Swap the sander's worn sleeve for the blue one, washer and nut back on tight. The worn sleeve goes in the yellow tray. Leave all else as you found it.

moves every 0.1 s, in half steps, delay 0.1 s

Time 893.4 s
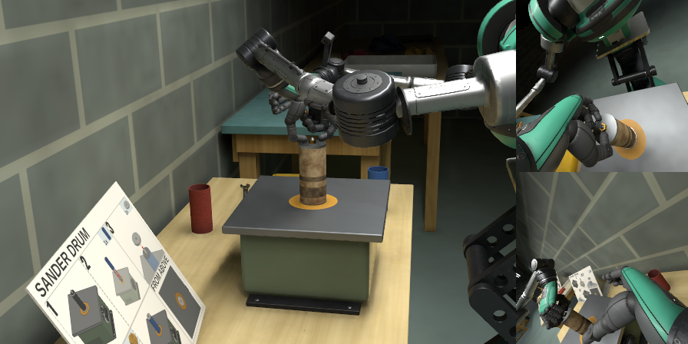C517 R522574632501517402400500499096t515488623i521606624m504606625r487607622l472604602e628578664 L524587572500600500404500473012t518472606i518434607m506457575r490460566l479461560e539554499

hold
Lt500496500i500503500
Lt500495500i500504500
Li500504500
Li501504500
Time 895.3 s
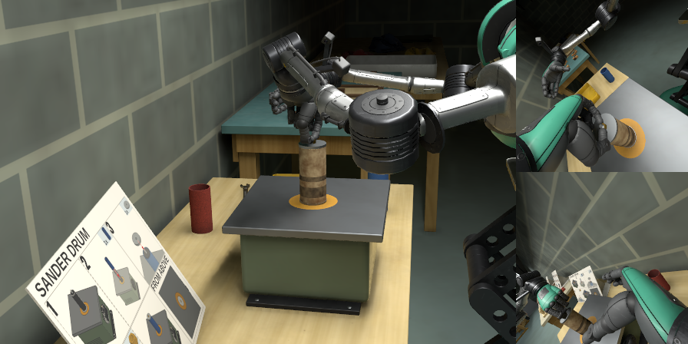C517 R522574632501517402400500499096t515488623i521606624m504606625r487607622l472604602e628578663 L523586571500600499472499404001t518465606i518442608m506456567r490460559l479460554e542557476

L505504495500386500500
L505504497500386500500e505480478
L505504497500386500500m500499498r499499499l500499499
L507504496500386500500
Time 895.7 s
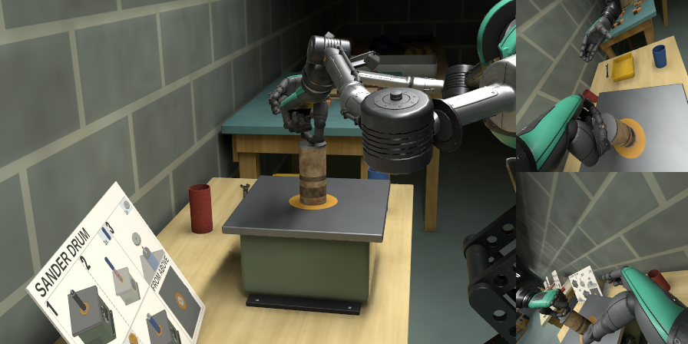C517 R522574632501517402400500499096t515488623i521606624m504606625r487607622l472604602e628578663 L523586571500600500548500412001t518465606i518442608m506456564r490459557l478459552e545555467

L507504496500384500500
L508504498500384500500m500499499r500498499
L508504498498384500500e477494597
L508504500498386500500e478464602
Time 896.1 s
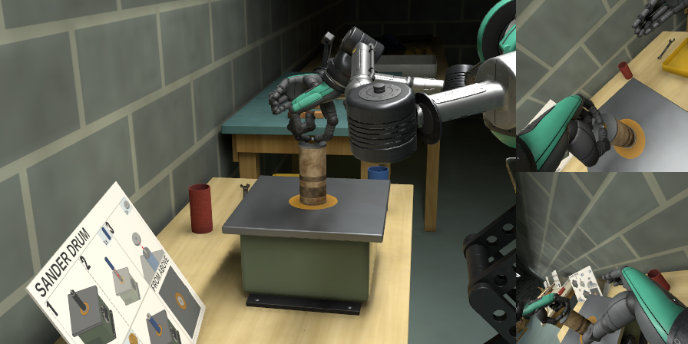C517 R522574632501517402400500499096t515488623i521606624m504606625r487607622l472604602e628578663 L524586570501600501596500473002t518465606i518442608m506455563r490458556l478458551e541554476

L508504500496386501500e484432601
L506504500496386499500e494410598
L506504500496386499500e506398598
L506504500498386500500e517404593
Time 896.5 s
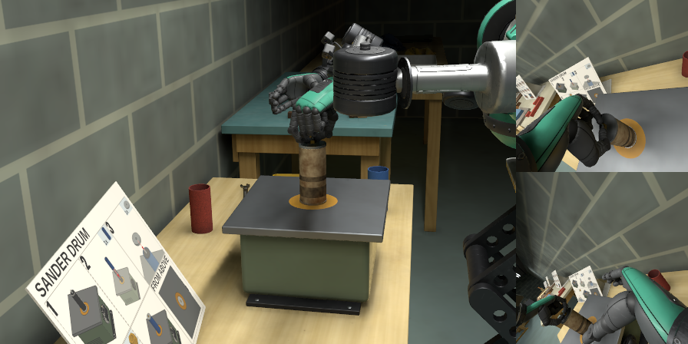C517 R522574632501518402400500499096t515488623i521606624m504606625r487607622l472604602e628578663 L524586571501600501587499549002t518465606i518442608m506455562r490457556l478458551e538542496

L504504501498384500500e525422582
L504504501498384500500e530438577
Re502500500 L504504501498392499500e530454569
L504506501498412499500e541436564
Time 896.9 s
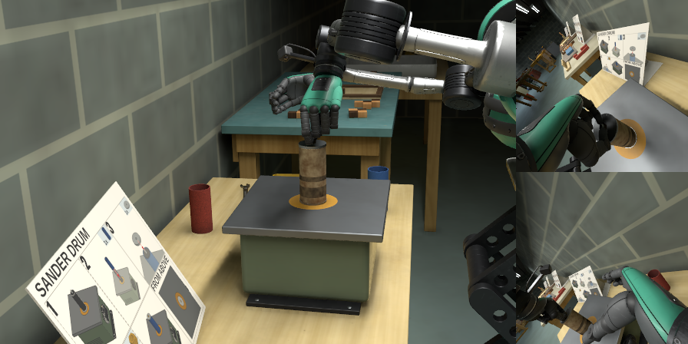C517 R522574632501517402400500499096t515488623i521606624m504606625r487607622l472604602e628578664 L525586571500600500526500596002t518465606i518442608m506455562r490457556l478458551e543526512

L504506499498428499500t502477485i505523483e558418566
L503506497498436500500e572418575
L501504498500448500500e561448563
L500504498500472502500
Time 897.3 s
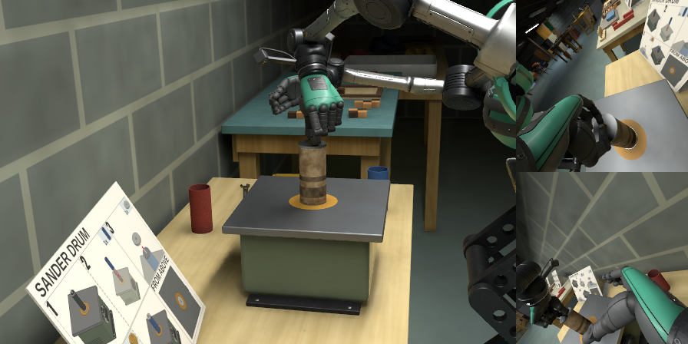C517 R523574632501517402400500499096t515488623i521606624m504606625r487607622l472604602e628578664 L525586572500600499477501597002t518465606i519442608m506455562r490457556l478458551e553512526

hold
L501504498500498500500
hold
hold
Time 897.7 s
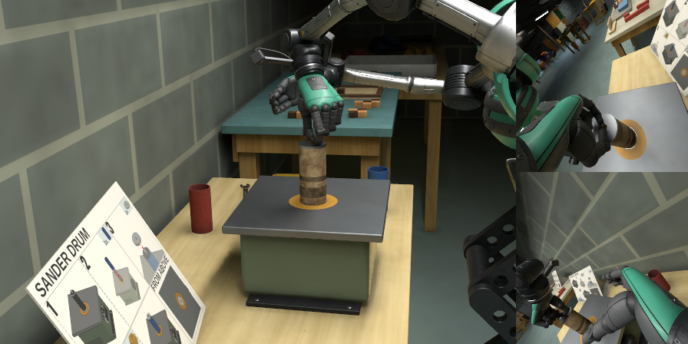C517 R523574632501517402400500499096t515488623i521606624m504606625r487607622l472604602e628579664 L525586572500600500469500595002t518466606i519442608m506455562r490457556l478458551e557509530

Lt502481489i504519487
Lt501492497i501508496
Lt500501500i501500500
Lt500501500i500499500
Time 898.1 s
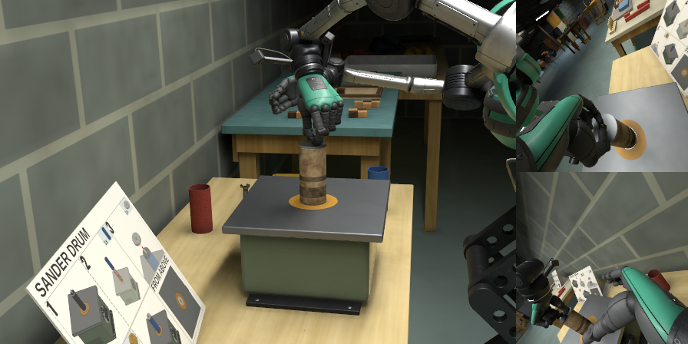C517 R522574632501517402400500499096t515488623i521606624m504606625r487607622l472604602e628579664 L525586572500600500469500595002t517466606i518442608m506455562r490457556l478458551e557509530

Lt500502500i500497500
Lt500503500i499497500
Lt500506500i500494500m500500501r500500501l500500501
Lt500507501i499493500m500501505r500502504
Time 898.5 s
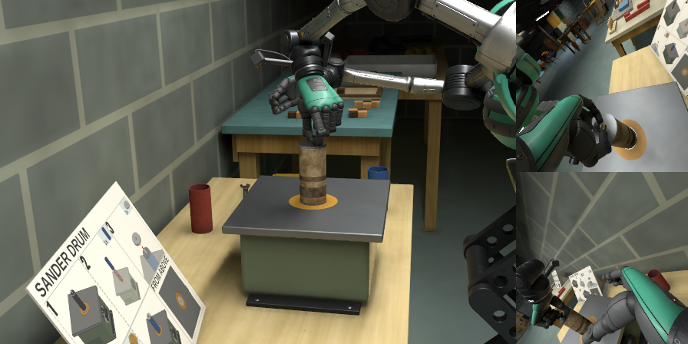C517 R522574632501517402400500499096t515488623i521606624m504606625r487607622l472604602e628579664 L525587572500600500469500595006t518469606i519440608m506455562r490457556l478458551e557509530

Lt500503500i499493500m500502507r500501503l501502505
Li498495500m500502507r500502506l500501503
L500500500500506500500t500498500m500500506r500500504
L500500498500540500500t500498499i500502499m500500505r500501506l501501504e491494482
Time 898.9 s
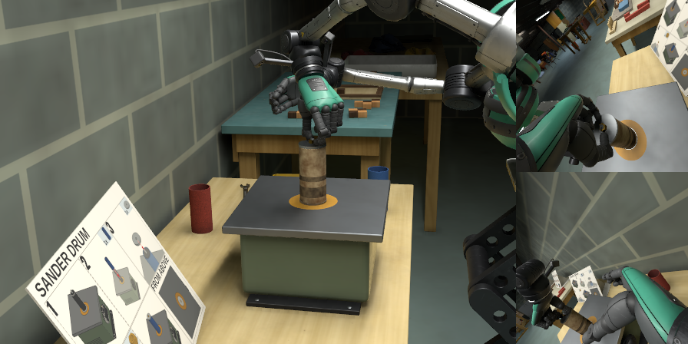C517 R522574632501518402400500499096t515488623i521606624m504606625r487607622l472604602e628578664 L525587571500600500470500595013t518473606i517433607m506457570r490459561l478460555e557509530

L501502496501582498500t500493498i501508498m500500501r500500502l501501502e476494454
L501502496501610498500t501489496i502513496m500500497r500500498l501500500e462502431
L499500496502616500500t501489496i502511496m500500497r500500497l501500498e467498426
L497498497500616502500t500504502i499495503m500500502r500500502l500500502
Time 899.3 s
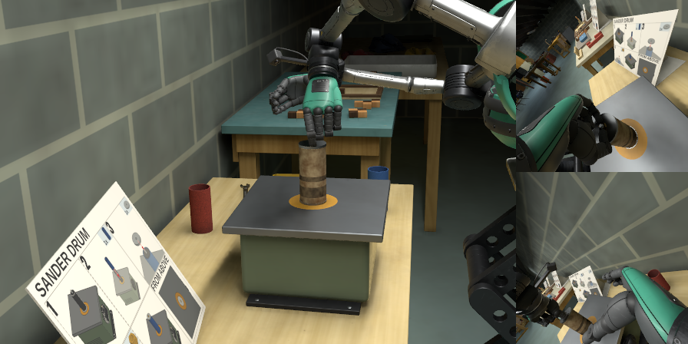C517 R523574632501517402400500499096t515488623i521606624m504606625r487607622l472604602e628578664 L525587571501600500526500597004t518467605i519441605m507457571r490459563l479460557e553508522

L497498497500616500500t499506502i498492503m500501503r500501503l500500502e487478425
L499498496500616500500t499507502i498491503m500500502r500500502l500500503e482492412
L500500498502614500500t499503501m500499502r500500501
L498502499502614500500r500500501e493494399
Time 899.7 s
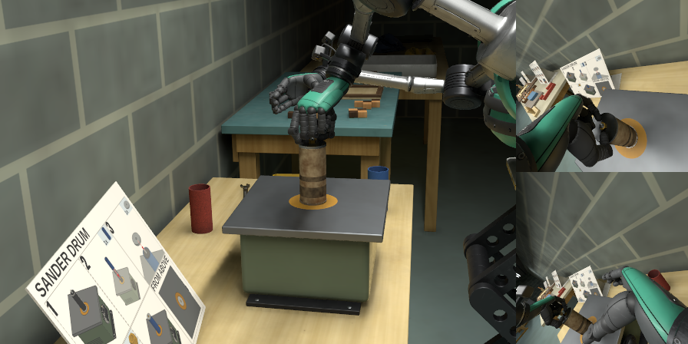C517 R523573632501517402400500499096t515488623i521606624m504606625r487607622l472604602e628578663 L525586570500600500588500548013t517473607i517433608m507457573r490460565l479460559e549506507

L498502499501616498500t500499500i500499501
L498502499501616498500i500500501e502510390
L498504500501614498500
L498504500502608500500i500501500e504530410
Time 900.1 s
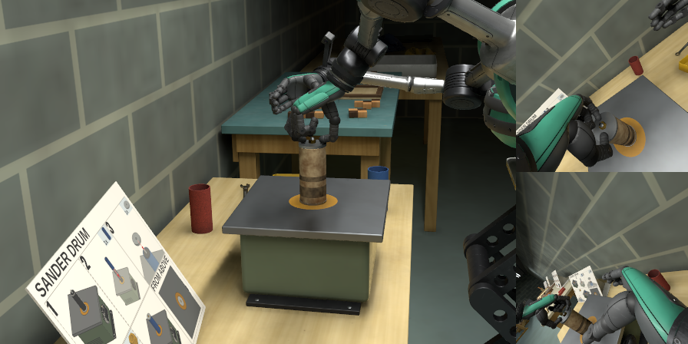C517 R523573632501518402400500499096t515488623i521606624m504606625r487607622l472604602e628578663 L524586571500600499592500461013t517472607i517433608m507456574r490460566l479461559e548507481

L498504500502602500500i500501500
L499504502501594498500
L499502502501586498500i500501501
L499502502501582498500i500501501
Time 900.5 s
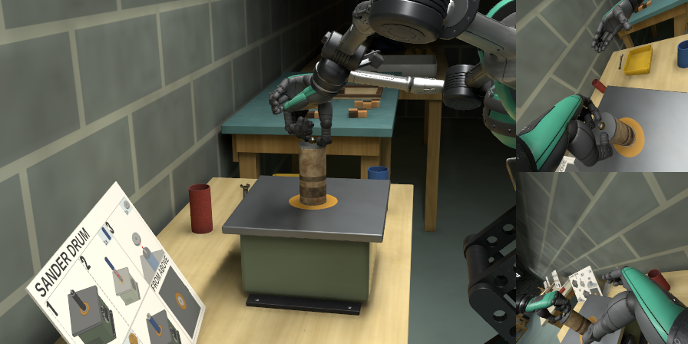C517 R522574632501518402400500499096t515488623i521606624m504606625r487607622l472604602e628578664 L524586571500600499554500416012t517472607i517434607m507456574r490460566l479461559e549512471

L498502500501580498500
L498502500501582498500
L499504502501586498500
L499504502500596498500
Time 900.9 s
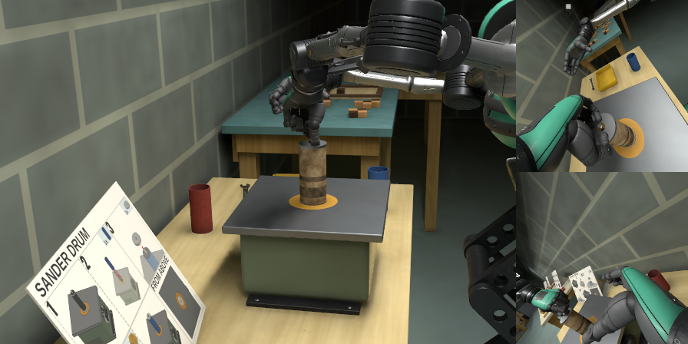C517 R522574632501518402400500499096t515488623i521606624m504606625r487607622l472604602e628578664 L524586571499600500500500400012t517472607i517434608m507456574r490460566l479461559e546524467

L501502504500608498500e469554567
L503502503499616496500
L503502505499618496500e477526607
L503502503500618498500
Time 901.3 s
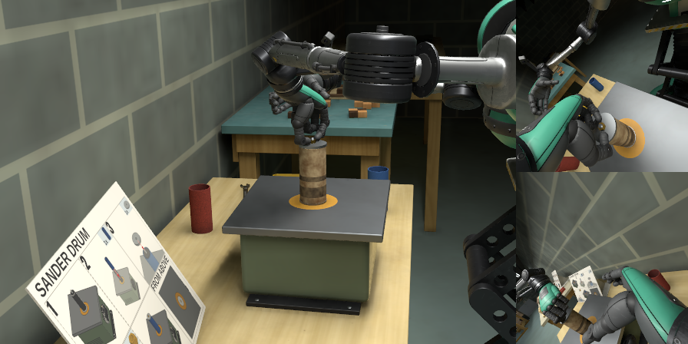C517 R522574632501518402400500499096t515488623i521606624m504606625r487607622l472604602e628578664 L523586571499600500433500426012t517472607i517435608m507456574r490460566l479461559e540535478

L505502503498616499500e494508623
L504502501498616499500i500499500
L504500501498612499500e513496608
L504500499498576499500
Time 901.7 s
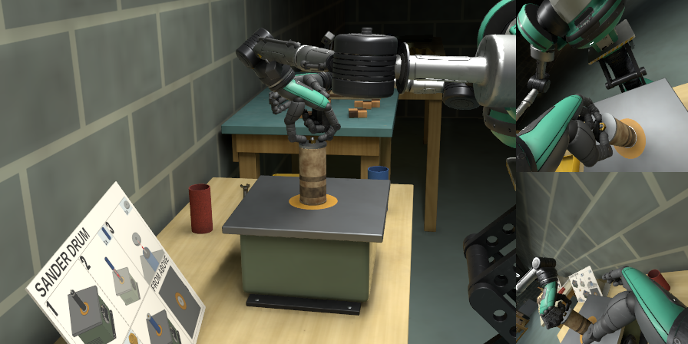C517 R522573632501518402400500499096t515488623i521606624m504606625r487607622l472604602e628578663 L524587572500600502400500497012t517472607i517435608m507456574r490460566l479461559e539538500

L502500500496534499500
hold
hold
hold
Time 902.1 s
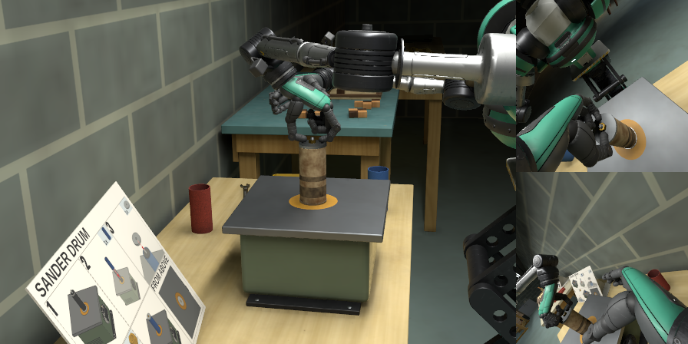C517 R522574632501517402400500499096t515488623i521606624m504606625r487607622l472604602e628578664 L524587572501600500402501522012t517472607i517434608m507456574r490460566l479461559e540537510

Lt500495500i500505500
hold
hold
Li500505500
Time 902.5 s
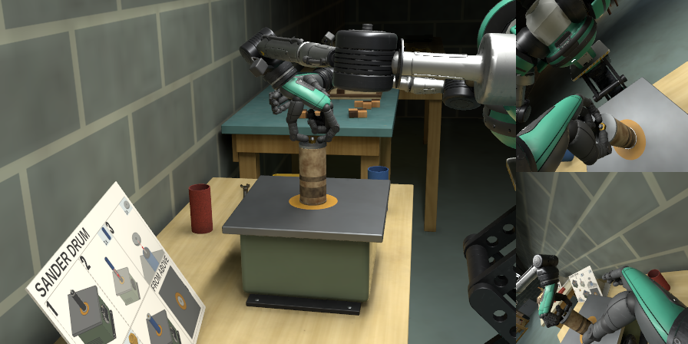C517 R522574632501517402400500499096t515488623i521606624m504606625r487607622l472604602e628578664 L524587572501600500402501521006t517468607i518438608m507456574r490460566l479461559e540537510

Li500505500
Lt500502500
Lt500501499i500501499
L500500500t501497498i501503498m500500498r500500498l500500499
L500500500t501492496i501507496m500500497r500500497l500500497
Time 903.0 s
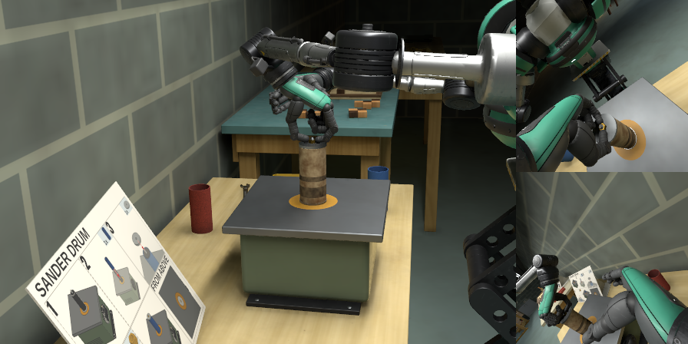C517 R523574632501518402400500499096t515488623i521606624m504606625r487607622l472604602e628578664 L525587572501600500402501521005t517468607i518442608m507456574r490460566l479461559e540537510

Lt501492496i501508496
L500500500500480502500t501492497i502509496m500500497r500500497
L498500500500438502500m500500497r500500497l501499498
L498500499500402502500m500500497l501499498e488500410
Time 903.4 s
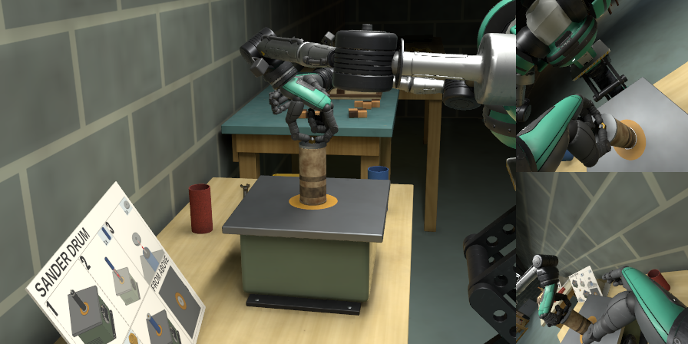C517 R522574632501517402400500499096t515488623i521606624m504606625r487607622l472604602e628578664 L525587572500600500402500517002t518466605i518442607m507456571r490460563l479460557e540537509

L497500497500386500500i501509495m500500497r500500497l501499498
L497502495500382500500m500500497l500500498e501490382
L497502495502382500500t501492496m500500497r500499497l500500498
L499502494502382500500e520476390
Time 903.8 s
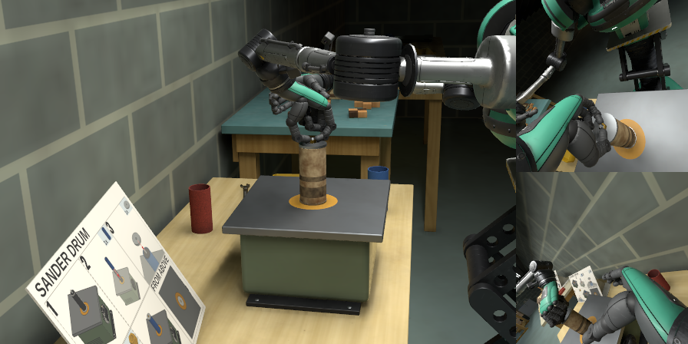C517 R522574632501517402400500499096t515488623i521606624m504606625r487607622l472604602e628578664 L524587572499600499415499448002t518466606i519442608m507456567r490460560l479459554e539537490

L499502494502384500500m500500497r500499498l500499498
L500502494500390500500e530450422
L502502493502400500500e533432449
L502502493500408500500m500499499r499499499
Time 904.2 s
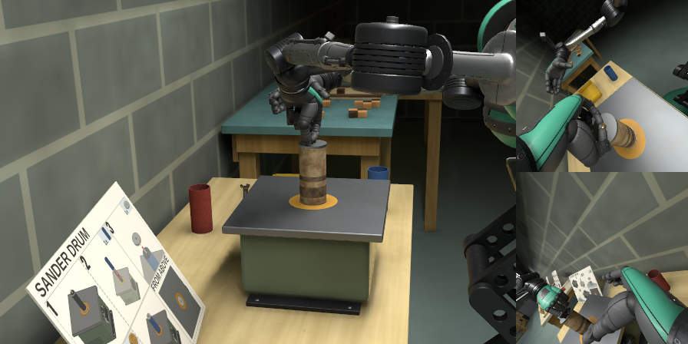C517 R522574632501517402400500499096t515488623i521606624m504606625r487607622l472604602e628578663 L523586572500600499478499403002t518466606i518442608m507456564r490459557l479459552e543530471

L504502493500414500500
L504502493500420500500e526420514
L504502493500422500500e517444518
L505502495498416500500i502511494r500499499e499488519
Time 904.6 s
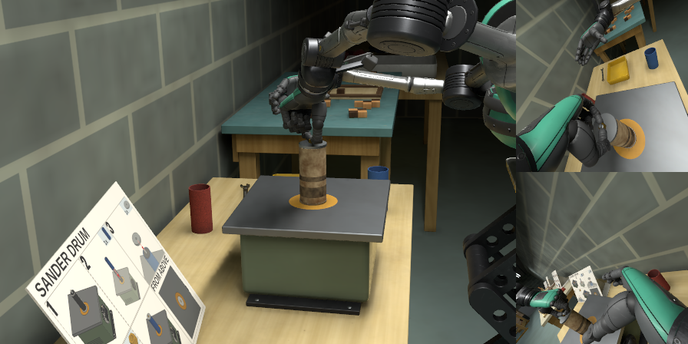C517 R522574632501517402400500499096t515488623i521606624m504606625r487607622l472604602e628578663 L523586571501600500537500407002t517465605i518442608m507455563r490458556l478459551e548515469

L505502495497406503500e484510529
L505502495497398503500
L505502495499390502500e488480583
L505502495499384502500
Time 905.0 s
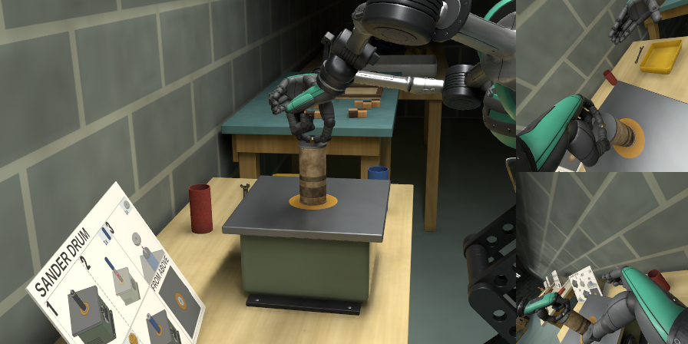C517 R522574632501517402400500499096t515488623i521606624m504606625r487607622l472604602e628578663 L524586571501600500584499446001t517464605i518442608m507455563r490458556l478459551e547513475

L505500495497382503500e494484609
L503500497496382501500e500490615
L503500497496384501500
L506500499498384500500e504514598
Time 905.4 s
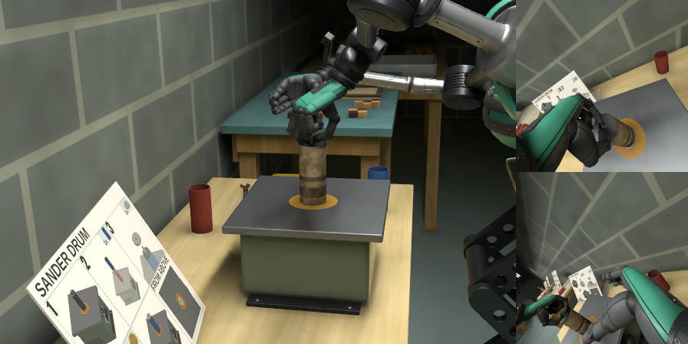C517 R522574632501517402400500499096t515488623i521606624m504606625r487607622l472604602e628578664 L524586571500600501597499523002t518465605i518443608m507455563r490458556l478459551e546510495

L504500499498384500500e508518589
L502500501498384500500
L502500501498384500500e506530566
L502498501498396500500
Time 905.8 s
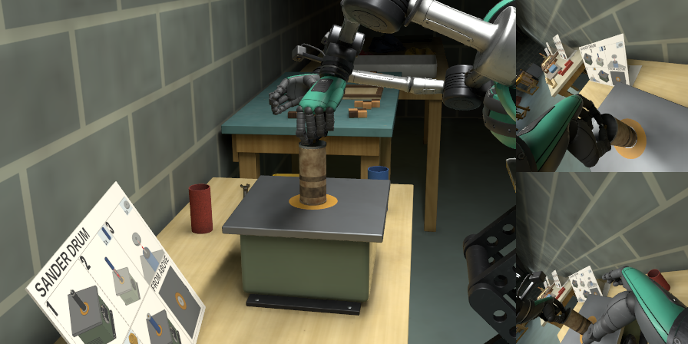C517 R522574632501517402400500499096t515488623i521606624m504606625r487607622l472604602e628578664 L525587571500600500550500586002t518466606i518443608m507455563r490458556l478459551e547513513

L502500501498418500500e507518535
L502502500498436500500e529478542
L501500498500444500500e554444559
L500498500500452502500e560446559
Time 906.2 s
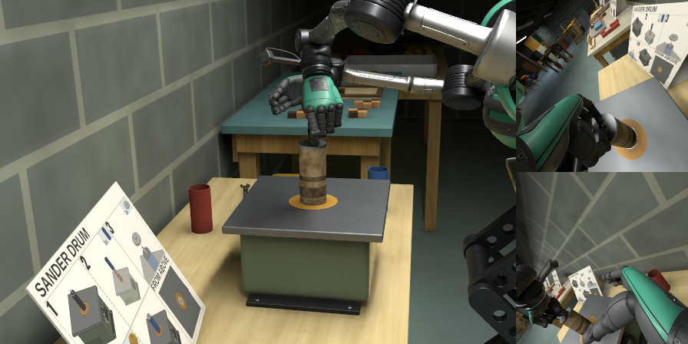C517 R522574632501517402400500499096t515488623i521606624m504606625r487607622l472604602e628578663 L525587571501600499491501600002t518466606i519444607m507455563r490458556l478459551e550516522

L498498499500472502500
L498498499
hold
hold
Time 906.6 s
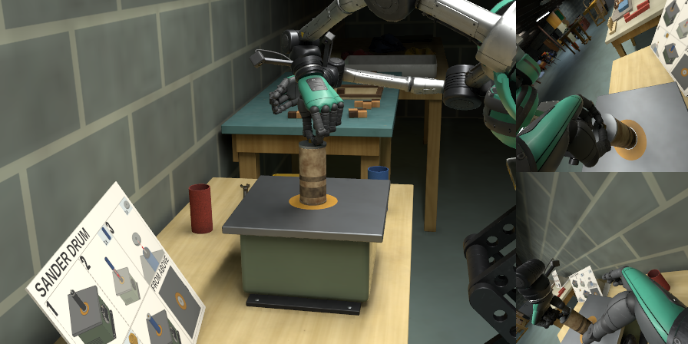C517 R523574632501517402400500499096t515488623i521606624m504606625r487607622l472604602e628578664 L525587572500600499470501595002t518466606i519443608m507455563r490458556l478459551e557509530

Lt500493497i502508495
Lt500497499i501504498
Lt500501500i500499500
hold
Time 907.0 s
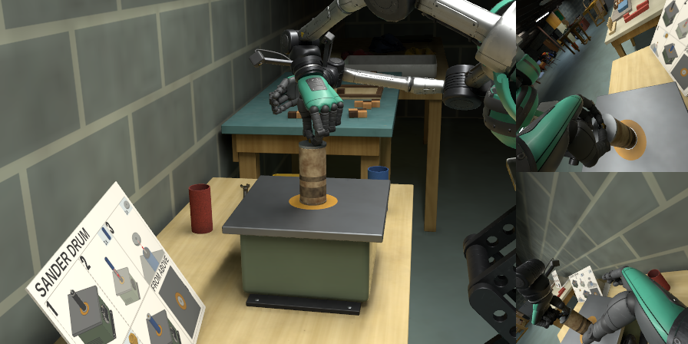C517 R523574632501517402400500499096t515488623i521606624m504606625r487607622l472604602e628578664 L525586572500600499470500595003t517466606i519443608m507455563r490458556l478459551e557509530

Lt500502500i499498500
Lt501503500
Lt500505501i499495499m500500501r500500501
Lt500507500i499493499m500501505r500503503l500501504
Lt500503500m500502507r500502506l500501503
Lt500500499m500502508r500501504l500502506
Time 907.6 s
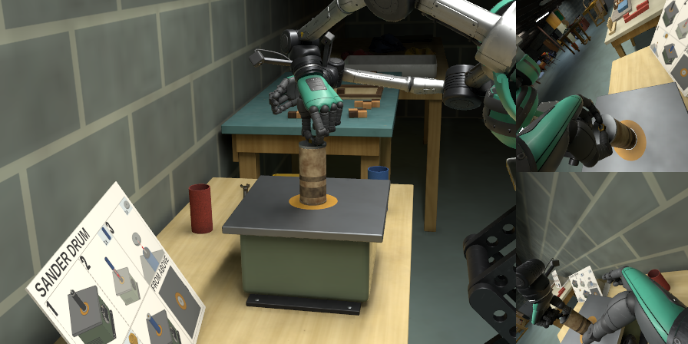C517 R522574632501517402400500499096t515488623i521606624m504606625r487607622l472604602e628578664 L525586571500600499470501595011t517472607i518437607m507455564r490458557l478459552e557509530

L502500500502502500500t500498500m500500506r500500503
L501500498502536500500r500500502l501501504e494492483
L501500496500578500500i500500501m499499502r500500502e479494456
L501500496500608500500r500500502e466500436
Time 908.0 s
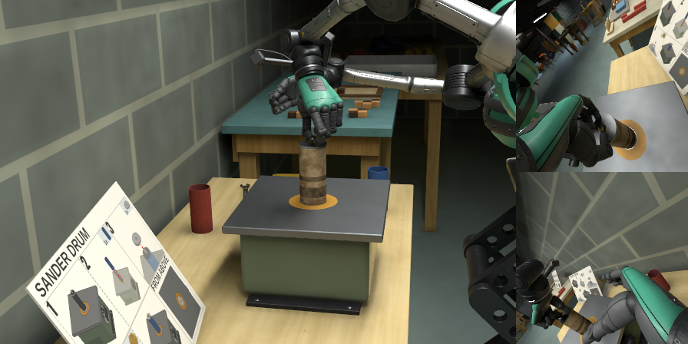C517 R522574632501517402400500499096t515488623i521606624m504606625r487607622l472604602e628578664 L525587571500600500478500597012t517472606i517434607m507456573r490460562l478461558e557509528

L500498498502616500500r500500502l500500501e466500428
L500498498502616500500i500501500m500500501r500500502
L500500498500616500500r500500502
L500500498500614500500e485488415
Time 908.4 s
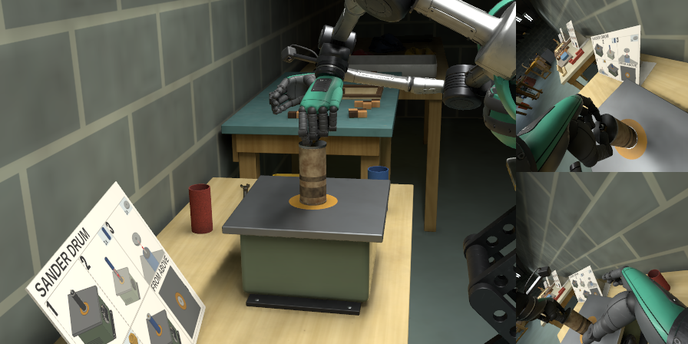C517 R522574632501518402400500499096t515488623i521606624m504606625r487607622l472604602e628578663 L525586570501600500560499580012t517472606i518434608m506456574r490460565l478461559e551506511

L500500498500614500500
L497500497502614500500
L497500497502616500500e498500393
L498500499502616500500
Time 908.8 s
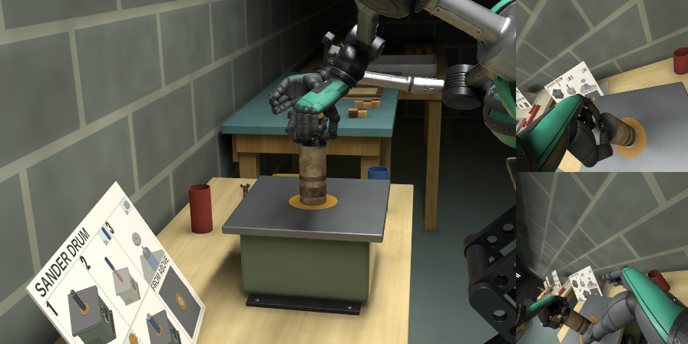C517 R522574632501517402400500499096t515488623i521606624m504606625r487607622l472604602e628578663 L525586570500600500598500522011t517472606i518435608m506456574r490460566l478461560e548506497

L498500500502614500500e504520394
L498502500501608498500
L496500499501602498500
L496500501501594498500e502532444
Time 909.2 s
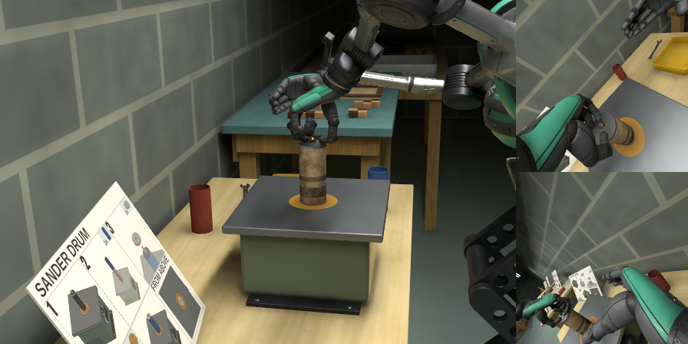C517 R523574632501517402400500499096t515488623i521606624m504606625r487607622l472604602e628578663 L524586570500600499584500446011t517472606i518435608m506456574r490460566l478461560e549509477

L496500501502586500500
L497500503502582500500
L497500503501580498500
L497502503501582496500
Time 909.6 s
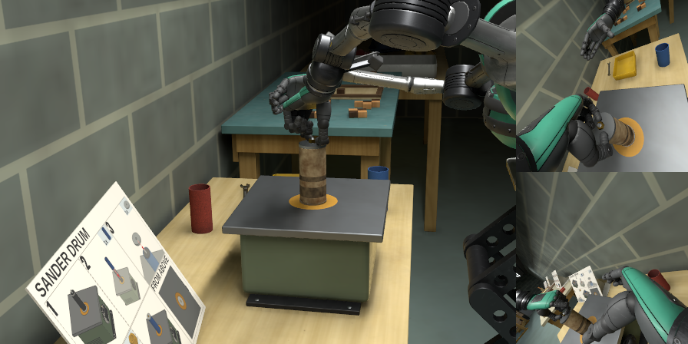C517 R523574632501518402400500499096t515488623i521606624m504606625r487607622l472604602e628578664 L524586571499600499530500404011t517472606i517435608m506456574r490460566l478461560e547520467

L496502501501586498500
L499500502501596498500
L501500504501606498500
L503500503501614498500e470542588
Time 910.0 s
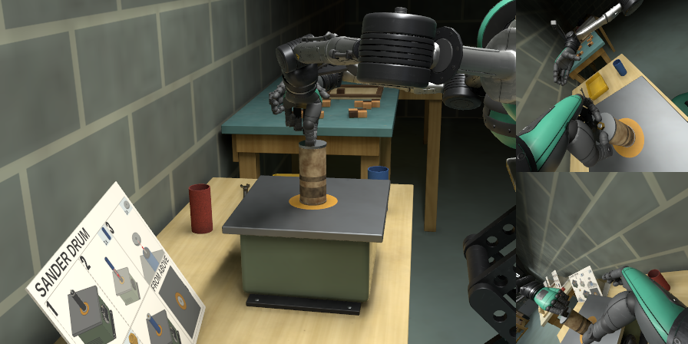C517 R522574632501518402400500499096t515488623i521606624m504606625r487607622l472604602e628578664 L523586571499600499477499403011t517472606i518435608m506456574r490460566l478461560e543530470

L503500503500616498500
L503498503500618500500e483514615
L503500503500618500500
L502500501498616500500e502502617
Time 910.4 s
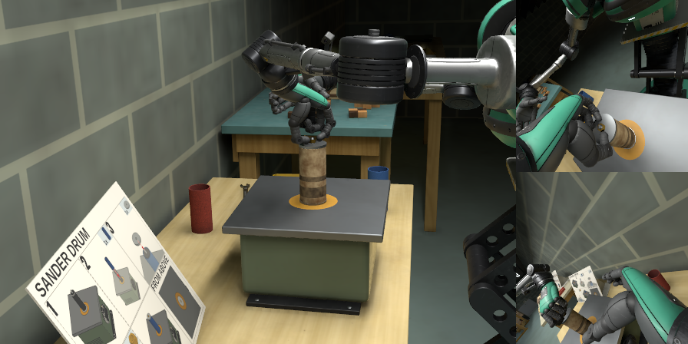C517 R522574632501518402400500499096t515488623i521606624m504606625r487607622l472604602e628578663 L524586572500600501410500457011t517472606i517435608m506456574r490460566l478461560e538538494

L504500501498612500500
L502498500496580501500
L502498500496538501500
hold
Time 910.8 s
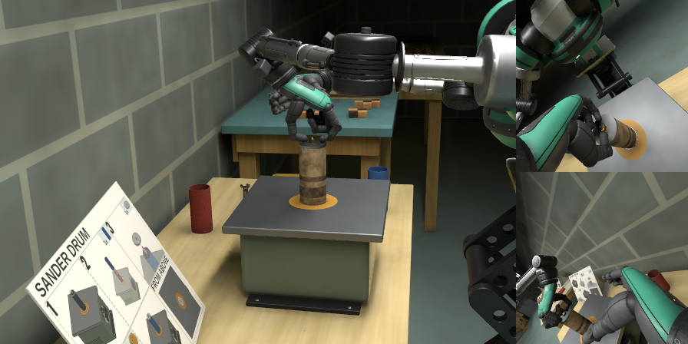C517 R522574632501517402400500499096t515488623i521606624m504606625r487607622l472604602e628578664 L525586572501600501402501518011t517472606i517435608m506456574r490460566l478461560e540538508

L500500498
hold
Lt500496500i500504500
Lt500495500i500505500
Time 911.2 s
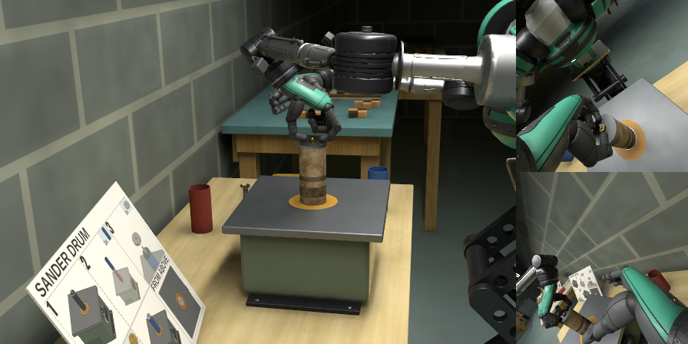C517 R522574632501518402400500499096t515488623i521606624m504606625r487607622l472604602e628578664 L525586572500600500402500521011t517472606i517435608m506456574r490460566l478461560e540538509

Li501505500
Li501505500
Lt500503500i501505500
Li500505500
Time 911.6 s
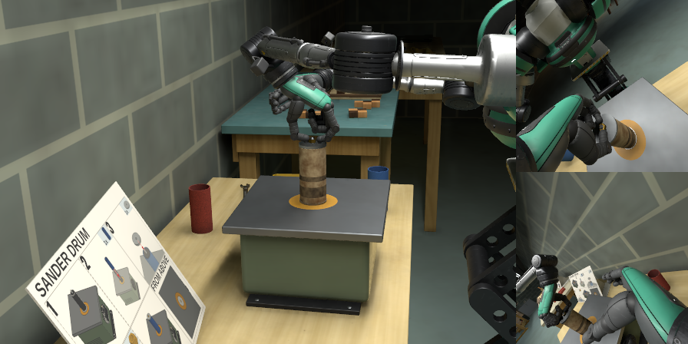C517 R522574632501517402400500499096t515488623i521606624m504606625r487607622l472604602e628578664 L525586572500600500402500521005t517468607i518440608m506456574r490460566l478461560e540538509

Li500503500
Lt500497499i500502498m500500499
Lt501492497i501505496m500500497r500500497l501500498
Lt501490496i502508495
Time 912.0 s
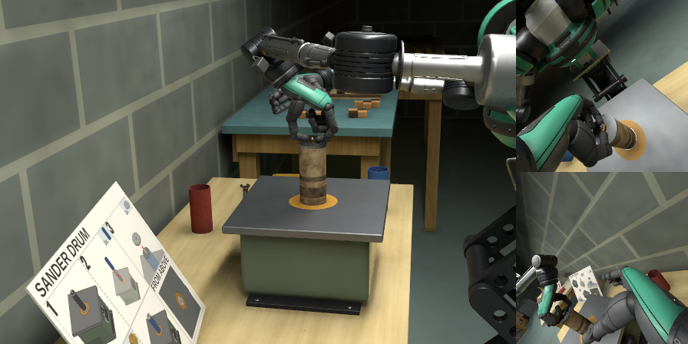C517 R523574632501517402400500499096t515488623i521606624m504606625r487607622l472604602e628578664 L525586572500600500402500521005t517470606i518443608m506456574r490460566l478461560e540538509

Lm500500497r500500497l501499497
Lt501492497i502510495m500500497r500500497l501500497
L500500498500484500500m500500497e499494486
L498500499500442500500m500500497r500500497l500500498
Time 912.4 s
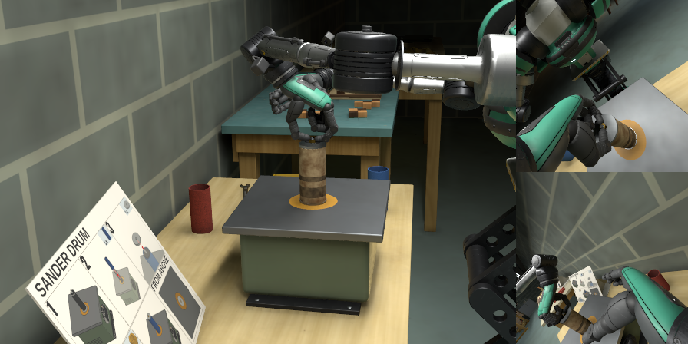C517 R522574632501517402400500499096t515488623i521606624m504606625r487607622l472604602e628578664 L525586572500600500402500521002t518466606i519443608m506456570r490460562l479460556e540538509

L497502497500404502500t500492496m500500497r500500497l500500498e488498412
L497502497500386500500
L497502495500384500500m500500497r500499497l500499498e501494382
L497502495502382500500
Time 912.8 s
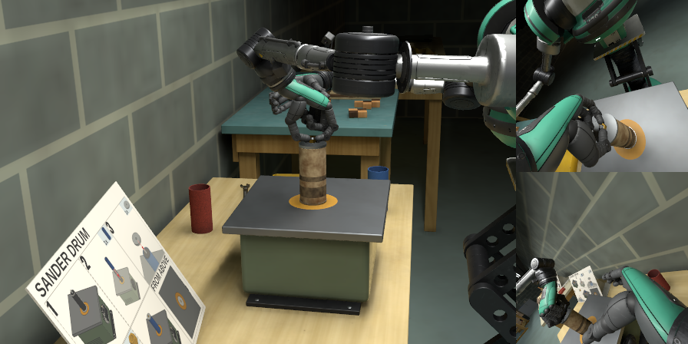C517 R522574632501517402400500499096t515488623i521606624m504606625r487607622l472604602e628578663 L524586572499600499405499468002t517466606i520443608m506456567r490460559l479461554e539537496

L499502494502382501500m500500497l500499498e520476384
L499502494502382500500
L500502492500388500500m500499498r499499499l500499499e530454420
Re500500500 L500500494502398500500e530434447
